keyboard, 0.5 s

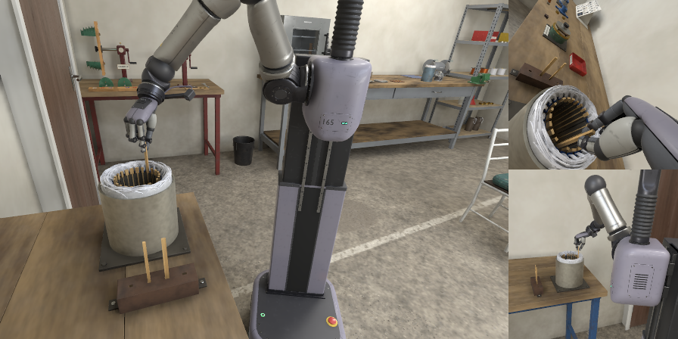R -250 268 652, -3 100 -8, -28 -9 -96, 0, tips 12 31 104, 14 45 106, 6 37 62, -8 33 52. Base. Camera 498, 2 43 90, 100 -6 0

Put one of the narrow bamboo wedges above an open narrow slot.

> z8 thumb 0 -7 0 index -1 9 -1 ring 0 1 3
